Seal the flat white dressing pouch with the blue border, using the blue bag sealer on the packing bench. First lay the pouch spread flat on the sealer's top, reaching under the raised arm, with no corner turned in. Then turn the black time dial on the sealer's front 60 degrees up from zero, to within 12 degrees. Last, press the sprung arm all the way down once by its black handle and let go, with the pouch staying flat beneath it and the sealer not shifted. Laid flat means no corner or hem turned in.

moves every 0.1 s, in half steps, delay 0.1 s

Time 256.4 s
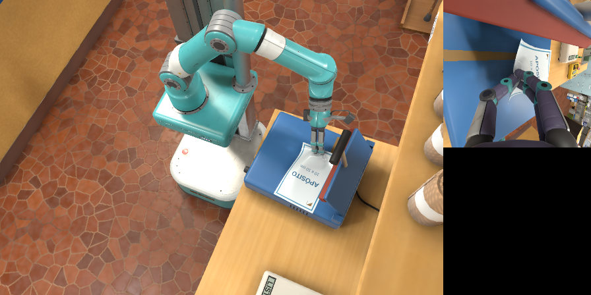C565 R537750355499577436467439428000t500494623i510503624m490501624e478686411

R516520526
R506512515500500500500
R503506508
R500502502
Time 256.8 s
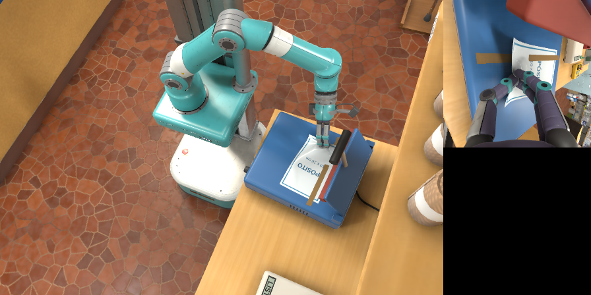C565 R541754361499576435467439428000t500494623i510503624m490501624e482688413

hold
hold
hold
hold
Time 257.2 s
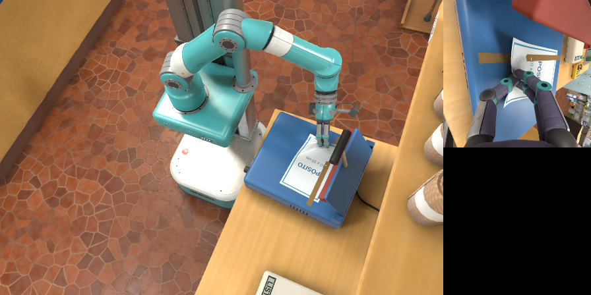C565 R541754361499576435467439428000t500494623i510503624m490501624e482688413

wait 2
R500498500
R500496500t500500499i500500499m500501499
R500496500t500494499i500507499m500509499
R500496500t500491499i500511499m500513499
Rt500490499i500512499m500513499
R501498504t500494500i500508500m500508500
